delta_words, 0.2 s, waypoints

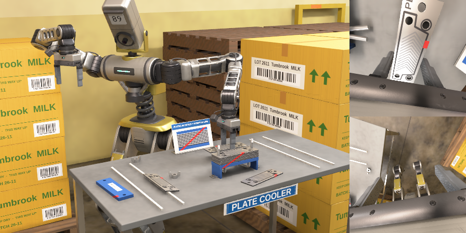R -448 331 1879, 0 100 0, -85 0 52, 110. L 216 604 1840, 0 100 0, -44 0 90, 57. Base. Camera 658, 0 25 97, 100 2 0

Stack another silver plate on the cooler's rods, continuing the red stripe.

R up 1 L up 3 tipaway 0 close 18
